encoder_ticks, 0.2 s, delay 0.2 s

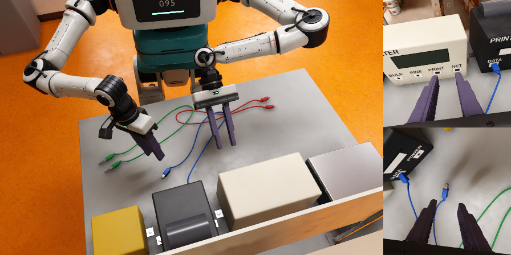R joints 70 32 -62 97 -106 90 97, 519 -86 900, 17 26 -95, -59 -74 -31, 41. L joints 94 31 -108 126 30 -93 -69, 527 133 928, 81 14 -57, 17 -99 0, 32. Torso joints 318. Base. Camera 945 11 1650, -56 3 -83, 10 99 -3
2844,2410,1337,3155,839,3067,3155,41,3117,2406,817,3484,2392,988,1258,32,318,0,0,2048

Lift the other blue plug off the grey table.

2912,2204,1242,2905,825,3181,3167,44,3117,2403,818,3481,2394,986,1258,32,318,0,0,2048
